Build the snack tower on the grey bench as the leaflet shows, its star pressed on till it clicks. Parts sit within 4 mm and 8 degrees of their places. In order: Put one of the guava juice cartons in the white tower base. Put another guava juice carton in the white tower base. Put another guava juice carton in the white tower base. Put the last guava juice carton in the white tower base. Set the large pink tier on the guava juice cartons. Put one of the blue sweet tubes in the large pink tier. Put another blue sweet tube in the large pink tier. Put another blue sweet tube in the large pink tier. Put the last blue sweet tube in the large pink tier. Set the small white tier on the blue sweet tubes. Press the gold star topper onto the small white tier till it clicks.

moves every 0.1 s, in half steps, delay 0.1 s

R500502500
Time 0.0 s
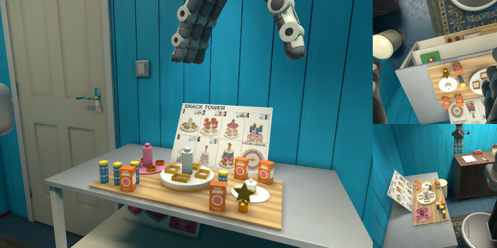C511 R519489349500600500421500562152t500408676i530590678m500590678r470590678e430385325

Ri500503499r500503499
Ri500513494r500513494
Ri500520490r500520490
Ri500528482r500528482
Ri500522485r500522485
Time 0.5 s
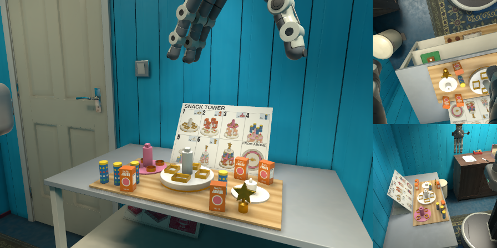C511 R519489349500600500421500562152t500408676i530605672m500590678r470605672e430385325

Ri500515489r500515489
Ri500508494r500508494
hold
Rt500501500m500499500
R499510507t500509500m500491500
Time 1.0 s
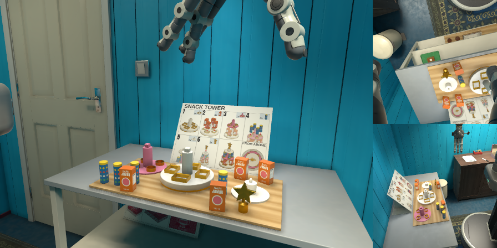C511 R519489349500600500421500562152t500407676i530624658m500590678r470624658e430385325

R499522516500498500500t500512500m500488500
R501540529500496500500t500511500m500489500
R503556541500494500500t500509499m500490499
R504568552500492500500t500508499m500489499
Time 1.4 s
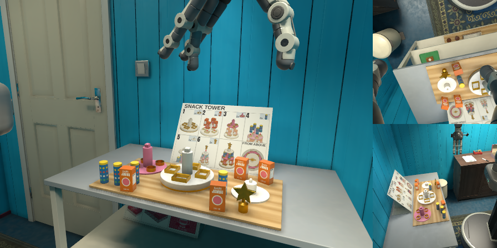C511 R519495354500600500420500560135t500419676i530624658m500577679r470624658e435387324

R503574557500492500500t500507500m500489500
R503580562502492499500t500507500m500488500
R503582562502490499500t500507500m500488500
R503580562502490499500t500508500m500488500
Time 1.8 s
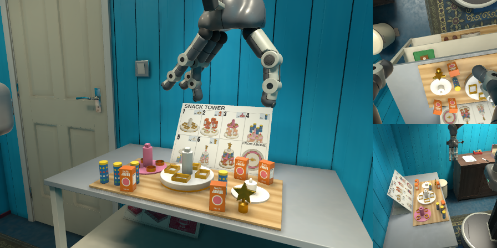C511 R520512367499600500416499555114t500427676i530624658m500564678r470624658e449393325

R503580562502492499500t500508500m500488500
R503580562502492499500t500508500m500488500
R503580562500490500500t500509500m500488500
R503580562500490500500t500509500m500488500
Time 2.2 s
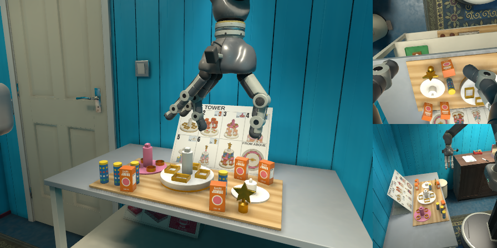C511 R521529380498600500413498549091t500435676i530624658m500550678r470624658e464403330

R504580563502492499500t500510500m500495500e554550530
R503580562502492499500t500510500m500495500
R503580562502490499500t500510500
R505580561502490499500t500511500
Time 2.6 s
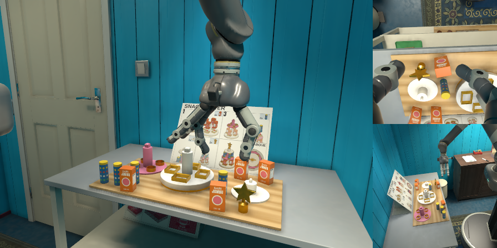C511 R522545393497600500410498544074t500444676i530624658m500542678r470624658e474412336

R504578559502492499500t500511500
R504568552502494499500t500507499i500499500m500487498r500499500
R504556543502494499500t500503500i500501499m500499500r500501499
R502540530t500506499i500501499m500493499r500501499
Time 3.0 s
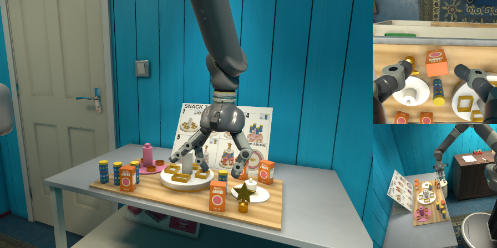C511 R522561406497600501408497538059t500456676i530623659m500538678r470623659e483425347

R501528520501496497500t500502500m500506501
R501514511i500504496r500504496
R499506503i500504496r500504496
hold
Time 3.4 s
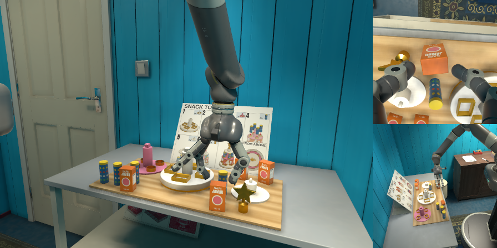C511 R523568411498600501406498535055t500459676i530622660m500537678r470622660e485431352

Ri500505496r500505496
R500502500
R501512502i500503497r500503497
R501528502t500501500m500499500
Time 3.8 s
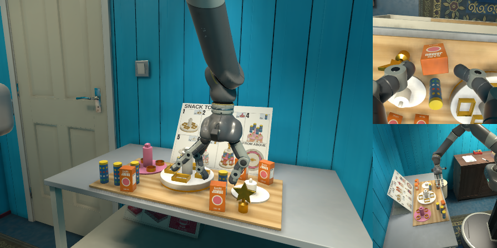C511 R523568411498600501406498535057t500459676i530624657m500539678r470624657e485431351

R500536500501502502500t500505500m500495500
R500536500
R500526500500500500500t500505500m500495500
Rt500505500m500495500
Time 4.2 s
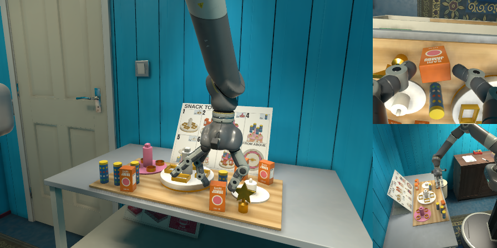C511 R523575411497600501407497536050t500462676i530625657m500535678r470625657e488436353

Rt500503499i500499501m500495499r500499501
Rt500511498i500495505m500484496r500495505
R500502500t500514496i500493506m500478493r500493506
R500494500i500493506m500480494r500493506
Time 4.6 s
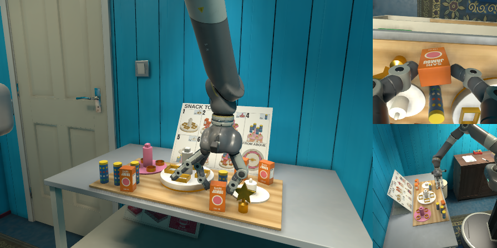C511 R523576411497600501407497536042t500465676i530623659m500530678r470623659e488436353

R500482500t500513497i500492506r500492506
R498462505t500511498i500492506m500484496r500492506
R496442513t500510498i500492506m500486496r500492506
R492428531500502500500t500509498i500492505m500487497r500492505
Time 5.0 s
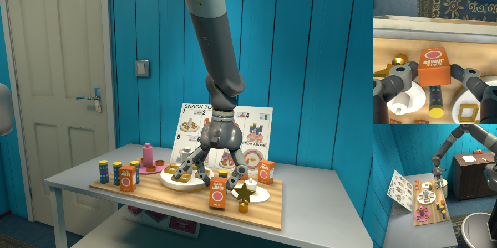C511 R523570412497600501407497536041t500466676i530613666m500530678r470613666e485431352

R485424553500504500500t500508498i500492505m500488497r500492505
R479426572500504500500t500507498i500492505m500489497r500492505
R476436580498506501500t500506499i500492504m500490498r500492504
R473444586498506501500i500494503m500491498r500494503e481490541
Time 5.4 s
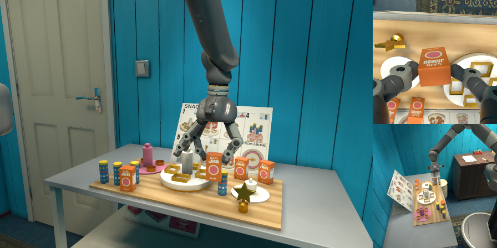C511 R520555422498600502407497538041t500466676i530605671m500531678r470605671e480424356

R473452591500506500500
R474458593501506502500t500505499i500496502m500492498r500496502
R471462596501506502500i500497501r500497501
R470474599500506500500i500499500m500493498r500499500
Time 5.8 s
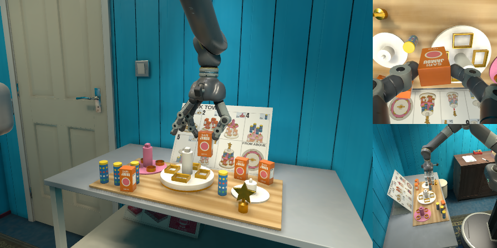C511 R514542445497600501410497543042t500466676i530598675m500531678r470598675e476425370

R471486601500508500500i500502499r500502499
R473512595500506500500t500504499i500504498r500504498
R476544584502506499500i500504498r500504498
R482568561
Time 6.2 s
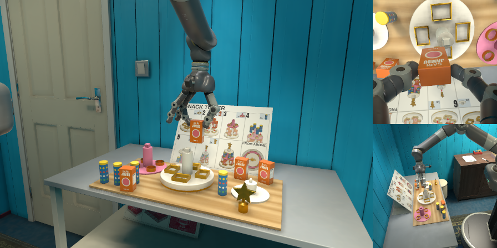C511 R508541466496600501412496548042t500466676i530599674m500531678r470599674e473434386

R490580537502502499500t500505499i500501500m500492498r500501500
R497578515t500506499i500498501r500498501
R500568504i500496502m500491498r500496502
R500550500
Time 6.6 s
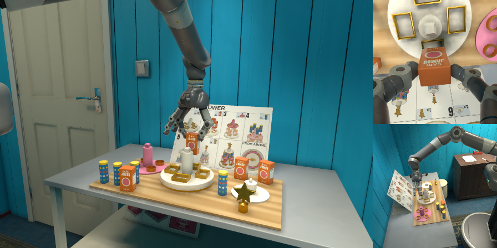C511 R505558474496600501413496549042t500466676i530600674m500531678r470600674e473446392

R499532498
R501516497
R501508497t500505499i500501500m500493499r500501500
Ri500502499r500502499
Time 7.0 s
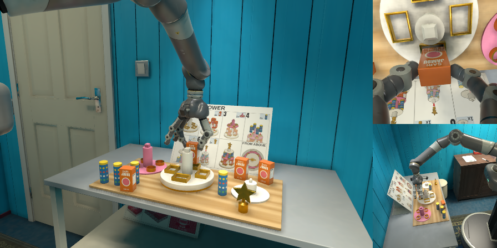C511 R505564474497600502413496549042t500466676i530598675m500531678r470598675e474448393

Ri500503498r500503498
R500500500t500504499i500503498m500494498r500503498
R500502500502500499500t500503499i500506497m500495498r500506497
R499506498504498495500i500507496m500496499r500507496
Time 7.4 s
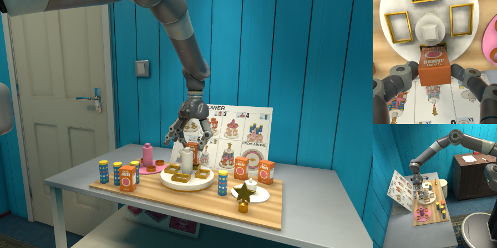C511 R505564474497600502413496549042t500466676i530601673m500531678r470601673e474448393

R499510498i500508496r500508496
R499512498502498499500t500505499i500504498m500492498r500504498
R500516500t500506498i500497502m500489497r500497502
R500516500
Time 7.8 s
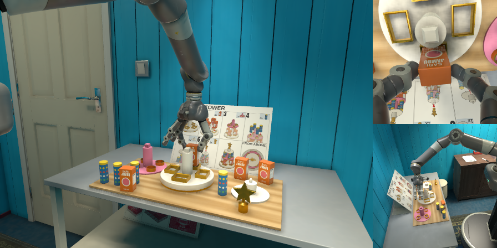C511 R505565474499600504412497548043t500466676i530609669m500532678r470609669e474447392

R500514500i500494504m500490498r500494504
R500512500t500506499i500494503r500494503
R500508500t500507498m500489497
hold
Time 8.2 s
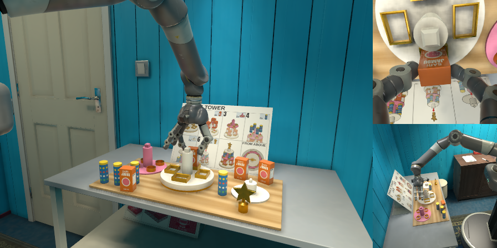C511 R505569474499600504412497548042t500466675i530603673m500531678r470603673e475449393

Ri500496502r500496502
Rt500507499i500496502r500496502
Rt500506499m500490498
Rt500503499i500499500m500495499r500499500
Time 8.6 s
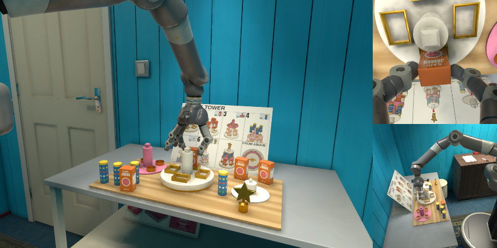C511 R505569474499600504412497548042t500466676i530596676m500531678r470596676e475449393

R500500500t500500499i500503499m500501500r500503499
R500498500t500498500m500502500
R500496500t500497500m500503500
R500486500t500496500m500503500e504492491
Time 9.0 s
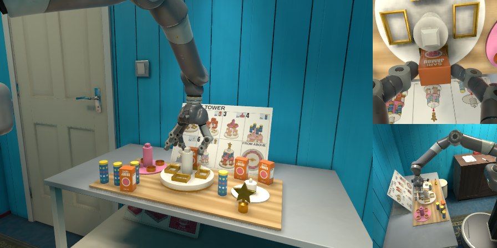C511 R505568474499600504412497548045t500465675i530599675m500533678r470599675e475449393

R504474498502500499500t500494500i500508495m500506500r500508495e504482487
R524466494507500496500i500514492r500514492
R551464489514502493500i500515490m500504500r500515490
R576470485520502490500i500514490r500514490
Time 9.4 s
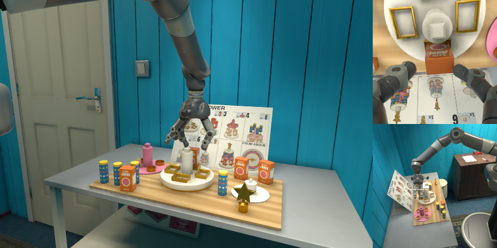C511 R509562473501600508412497548055t500460675i530609669m500538678r470609669e476446390

R592480481525502487500i500507495r500507495
R599490482528504485500i500508494r500508494
R600496479528504485500
R600506479528502485500i500506495r500506495
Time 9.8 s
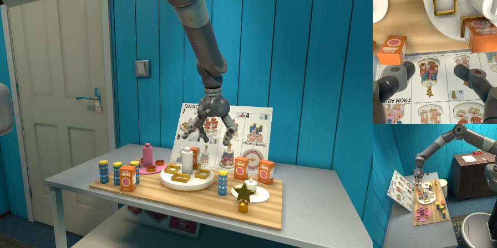C511 R533557469513595528413497549057t500459675i530619662m500539678r470619662e483442375

R596520481528502485500i500505496r500505496
R578536486522502486500i500505496r500505496
R554546490515502490500
R529544496511500494500
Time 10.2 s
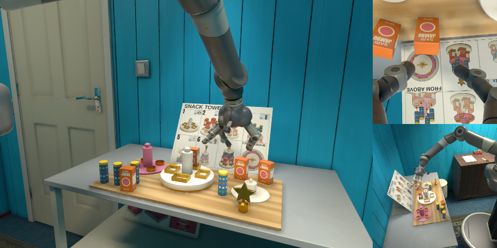C511 R549562466521588541414497550057t500459675i530623659m500539678r470623658e488448367

R512536498505500497500
R502522499
hold
hold
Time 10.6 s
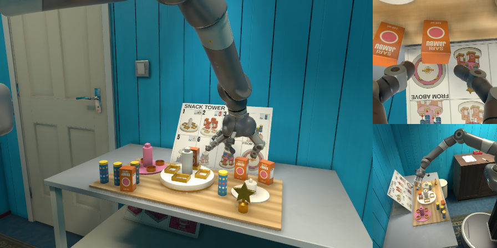C511 R552568465523587544414497550057t500459675i530624657m500539678r470624657e491454366

hold
hold
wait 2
R501504502
hold
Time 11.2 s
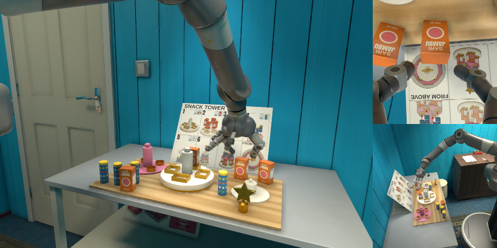C511 R552568466523587544414497550057t500459675i530624657m500539678r470624657e491454366

hold
hold
R499518498
R498534501500502500500t500504501m500495500
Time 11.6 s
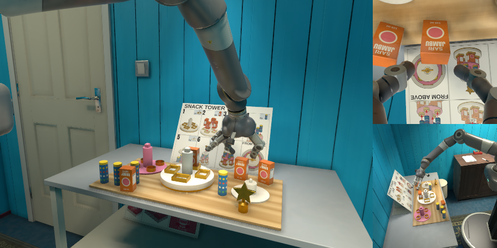C511 R552568466523587544414497550057t500459675i530624657m500539678r470624657e491454367

R498540501
R500532500t500505501m500495500
R501520497t500505500m500495500
Rt500503499m500496499
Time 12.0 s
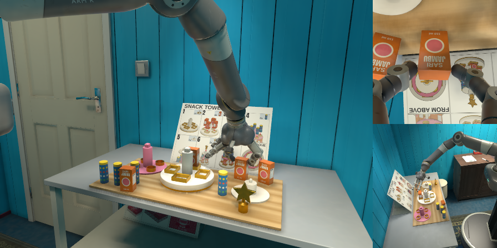C511 R551576466523587544414497551049t500462676i530624657m500534678r470624657e491459368

Rt500510497i500497503m500485496r500497503
Rt500504499i500499500m500494499r500499500
R500500500t500508498i500496503m500488497r500496503
R500490500t500513497i500493506m500482495r500493506
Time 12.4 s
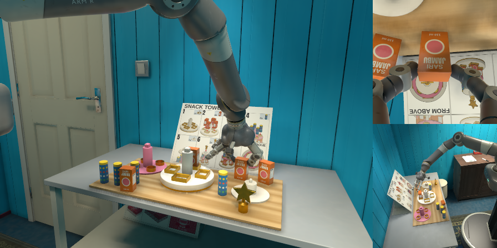C511 R551576466523587544414497551042t500466675i530622659m500530678r470622659e491459368

R498476501t500512497i500492506m500483495r500492506
R495456498i500492506m500484496r500492506
R486440494t500509498i500492506m500487496r500492506
R468430487500496500500t500508498i500492505m500488497r500492505
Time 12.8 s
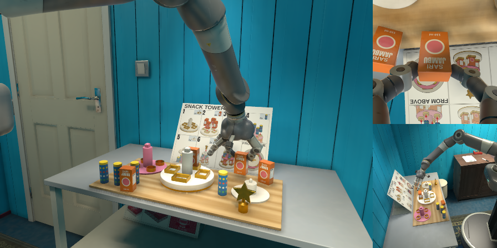C511 R550567465524587544414497551040t500466675i530613666m500530678r470613666e490451367

R450426481500494500500t500507499i500492505m500490498r500492505
R435432475500494500500t500506499i500492505r500492505
R424440472498494501500i500492505m500491498r500492505
R419450470498492501500t500505499i500492504m500492498r500492504
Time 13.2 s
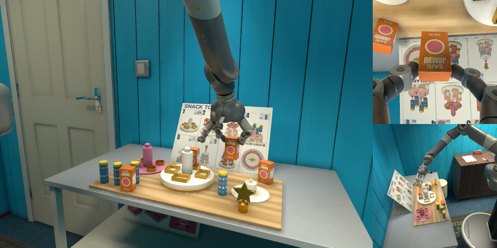C511 R536551460522586545412498547041t500466676i530604672m500530678r470604672e483431361

R415456470499490503500i500496502m500493498r500496502
R412462469499490503500t500504499m500494498
R413468467498492501500i500503498r500503498
R406482468500492500500i500504498r500504498
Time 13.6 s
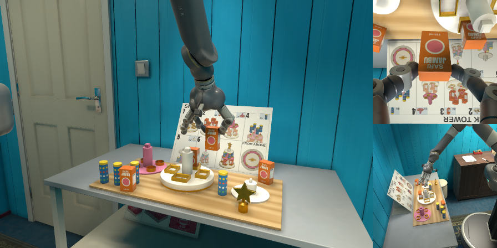C511 R517542453519586546409498541042t500466676i530600674m500531678r470600674e473415356

R406500468501490502500m500493498
R416530469499490503500t500506499i500500499m500491498r500500499
R430556473498492501500i500496502m500490498r500496502
R451572485i500495503r500495503
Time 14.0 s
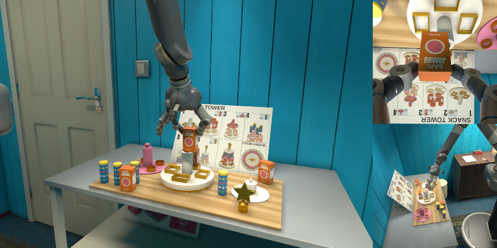C511 R501545447516586548407498536041t500466676i530602673m500531678r470602673e466408358

R471574492498498501500i500495503m500491498r500495503
R487566493t500505499m500492498
R497552495i500499500m500493498r500499500
R497536499t500504499i500503498m500494498r500503498
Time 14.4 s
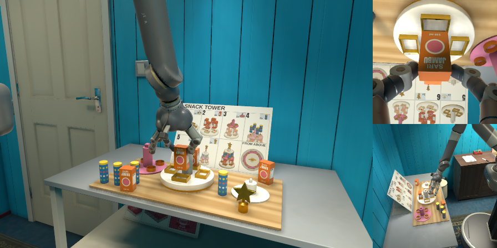C511 R495560446515587547406498535041t500466676i530597676m500531678r470597676e463412373

R498524501i500506497m500495499r500506497
Rt500503499i500508496r500508496
R501504497t500504499m500493498
Ri500503498r500503498
